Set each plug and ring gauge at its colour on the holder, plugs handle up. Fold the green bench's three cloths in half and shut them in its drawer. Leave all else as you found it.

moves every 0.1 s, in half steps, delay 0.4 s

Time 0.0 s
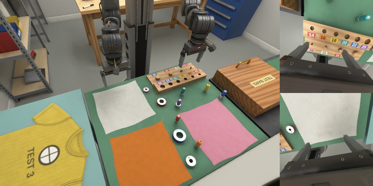C550 R475637379500600500409500459110e465590456 L571630411500600500409500459110e578585487

hold
E491498
E467493
E434486
E401478
E378473
E369471
E375473
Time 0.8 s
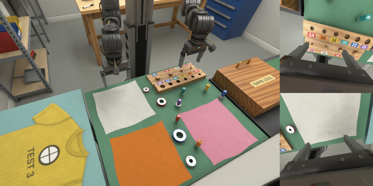C550 R475637379500600500409500459110e465590456 L571630411500600500409500459110e578585487

E397477
E431485
hold
hold
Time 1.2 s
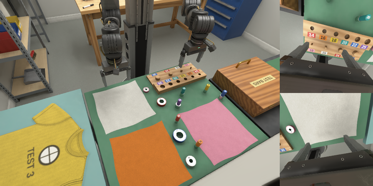C550 R475637379500600500409500459110e465590456 L571630411500600500409500459110e578585487

hold
hold
hold
hold
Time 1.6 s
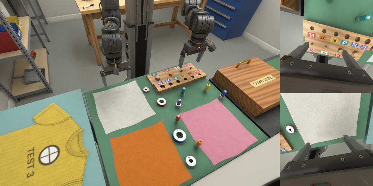C550 R475637380500600500409500459110e464590456 L571630411500600500409500459110e578585487

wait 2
Le508500498
hold
Le513498494
hold
Le512496493
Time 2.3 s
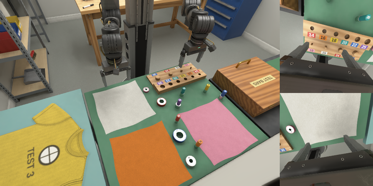C550 R475637379500600500409500459110e465590456 L571630411500600500409500459110e578585487

hold
hold
hold
B500500499
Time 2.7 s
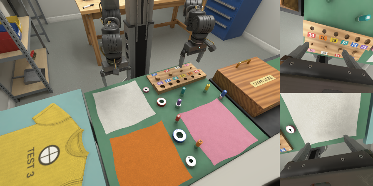C550 R475637379500600500409500459110e465590456 L571630411500600500409500459110e581585486

B500500494
B500500486
B500500476
R497500501 B500500468
B500500459
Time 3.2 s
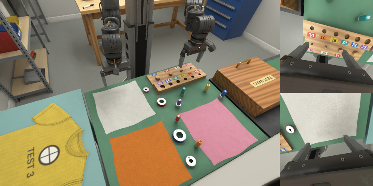C550 R474637380500600500409500459110e464590456 L571630410500600500409500459110e581585486

L498500499 B500500451
R499500502 B500500444
B500500438
L497498501 B500500432
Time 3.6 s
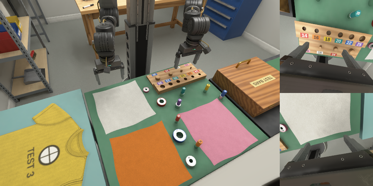C550 R462637384500600500405500468110e460590461 L562630405500600500405500468110e579584480

B500500427
B500500422
R498500501 B500500421
B500500417
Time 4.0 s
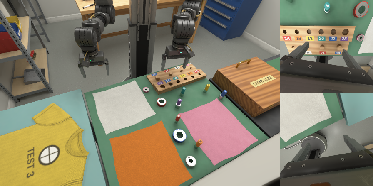C550 R444637393500600500402500483110e454590469 L545630399500600500402500483110e574584471

B500500416
B500500416
B500500418
B500500420
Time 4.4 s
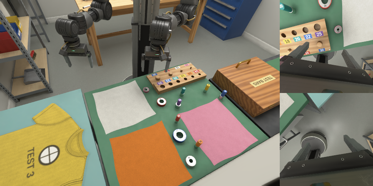C550 R419637413500600500400500506110e446590483 L519630395500600500400500506110e564584459

B500500422
B500500425
B500500431
B500500436
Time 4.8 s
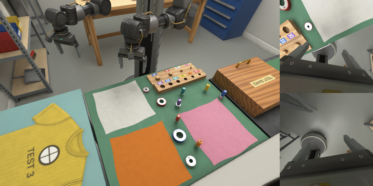C550 R398637439500600500405500530110e442590501 L490630397500600500405500530110e550584448

R502498499 B500500443
L502500499 B500500450
R501500497 B500500457
B500500466
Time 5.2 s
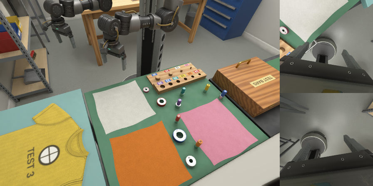C550 R385637466500600500413500550110e442590517 L467630405500600500413500550110e536584441

L502500499 B500500474
B500500483
R502498496 L503500498 B500500492
hold
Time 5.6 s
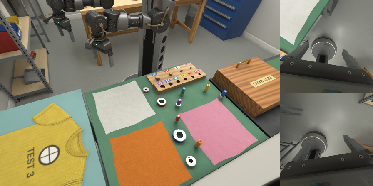C550 R380637486500600500422500563110e444590529 L452630413500600500422500562110e523584439

hold
R500500500
L498500501
hold
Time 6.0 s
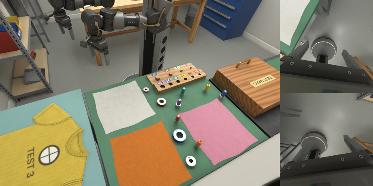C550 R380637490500600500424500565110e445590531 L449630415500600500424500565110e521584438

hold
hold
E504500
E518501
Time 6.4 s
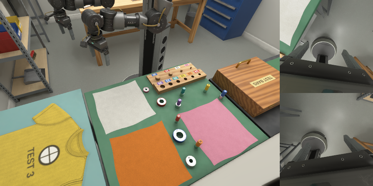C550 R380637489500600500424500565110e445590531 L449630415500600500424500565110e521585438

E541503
E570505
E599507
E624509
E645511
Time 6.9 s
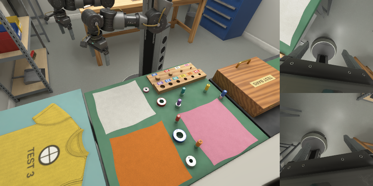C550 R380637489500600500424500565110e445590531 L449630415500600500424500565110e521584438

E660512
E669513
E670513
E665512
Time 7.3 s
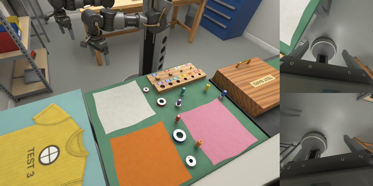C550 R380637489500600500424500565110e445590531 L449630415500600500424500565110e521584438

E654511
E636510
E613509
E584506
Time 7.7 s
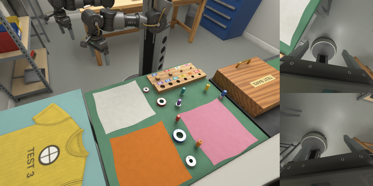C550 R380637489500600500424500565110e445590531 L449630415500600500424500565110e521584438

E553504
hold
hold
hold
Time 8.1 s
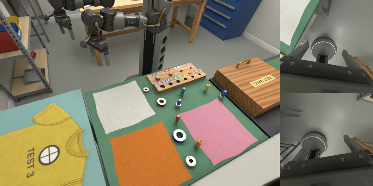C550 R380637489500600500424500565110e445590531 L449630415500600500424500565110e521584438

hold
hold
hold
hold
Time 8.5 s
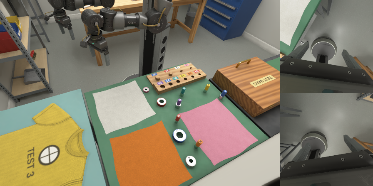C550 R380637489500600500424500565110e445590531 L449630415500600500424500565110e521584438

B502500503
B507500512
B514500524
R499500494 B521501535
L501502494 B528501545
B533502554
B538502562
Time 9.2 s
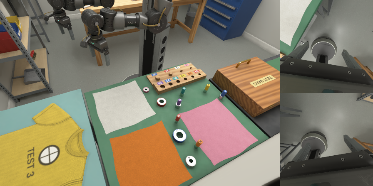C550 R379637487500600500423500564110e444590529 L450630414500600500423500564110e522585438

R502500498 B542503568
R502500498 B545503573
B547503578
L502502496 B549504579
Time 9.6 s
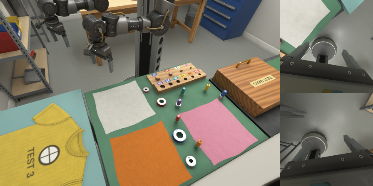C550 R376637456500600500414500551110e432590504 L457630394500600500414500551110e525585428

B549504580
B549504579
B546503575
B543503569
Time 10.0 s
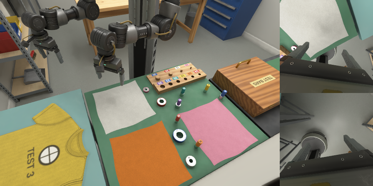C550 R380637417500600500406500534110e426590479 L470630372500600500406500534110e530585419

B540503565
B535502558
L499498502 B530502548
B524502538
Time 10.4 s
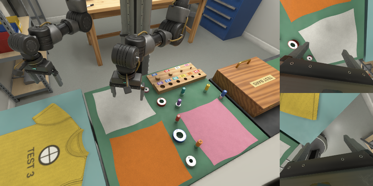C550 R394637370500600500401500511110e424590442 L493630348500600500401500511110e540585408

B518501529
R498498503 L498498503 B510501516
R496498507 L495498504
hold
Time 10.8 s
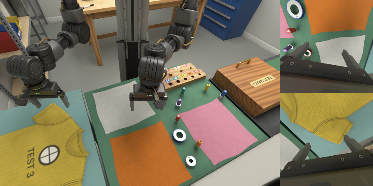C550 R411637339500600500400500494110e428590415 L512630334500600500400500494110e548585402

hold
L502500501
R502502497
hold
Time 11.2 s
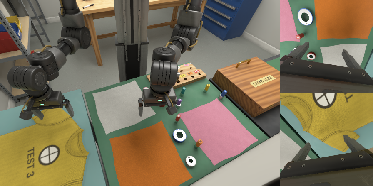C550 R417637330500600500401500488110e430590406 L519630330500600500401500488110e551585399

hold
hold
L510500510497500501493 B500500500
L523500516494500498481
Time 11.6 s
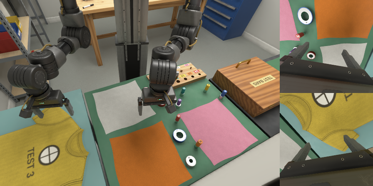C550 R417637330500600500401500488110e430590406 L519630331500600500401500488110e551585400

L535502524491500499500
L543504529490500500482
L551504535488500499500
L558504542485500497481
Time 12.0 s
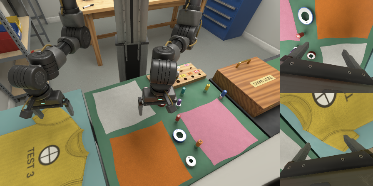C550 R417637330500600500401500488110e430590406 L519630331500600499401500488107e551585401

L562506544485500497500
L563508545484500499491
L560510540487500498500
L554514539488500499500
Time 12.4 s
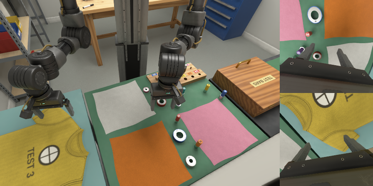C550 R417637330500600500401500488110e430590406 L529631338501600491401500488068e564589413

L547516534491500499500
L537516527492500497496
L528512519494500498500
L522510515496500499500
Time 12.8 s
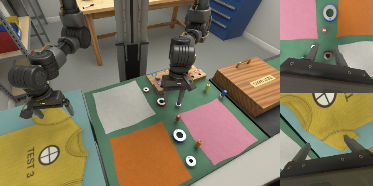C550 R417637330500600500401500488110e430590406 L541632347502598481401500488051e573590425

L512506508
hold
hold
hold
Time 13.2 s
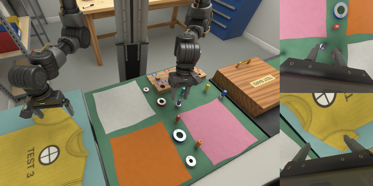C550 R417637330500600500401500488110e430590406 L549635353503597475401500488047e577589436

L500512500
L502526501500500500497
L500534500
L502534501
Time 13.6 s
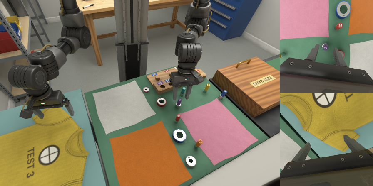C550 R417637330500600500401500488110e430590406 L550636354503597474401500488047e577589439

L500530500
L502524501
L501514498
hold
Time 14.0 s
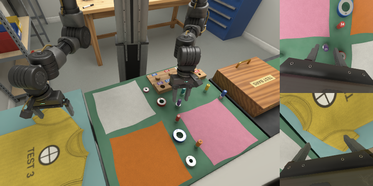C550 R417637330500600500401500488110e430590406 L550641354503597474401500488044e571590441

L500500500
hold
L500500500500500500494
hold
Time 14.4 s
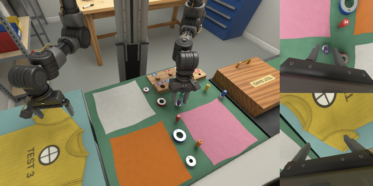C550 R417637330500600500401500488110e430590406 L551646354503597474401500488044e569590442

hold
L500500500500500500494
hold
L500500500500500500494
hold
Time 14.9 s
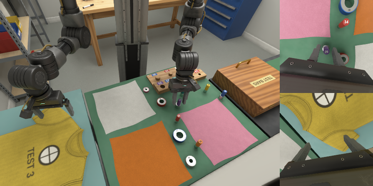C550 R417637330500600500401500488110e430590406 L551646354503597474401500488038e569590442

L500498500500500500494
hold
L500500500500500500494
hold
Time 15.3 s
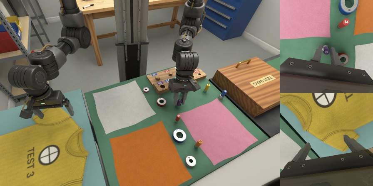C550 R417637330500600500401500488110e430590406 L551646354503597474401500488027e569590442

L500502500500500500494
hold
hold
hold
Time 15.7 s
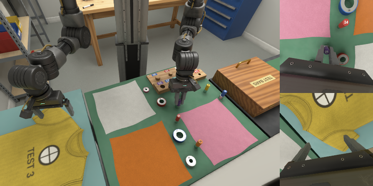C550 R417637330500600500401500488110e430590406 L551646354503597474401500488016e569590442

hold
L501486503
L499470504
L494456508
L488450518
L478464536
L468482551
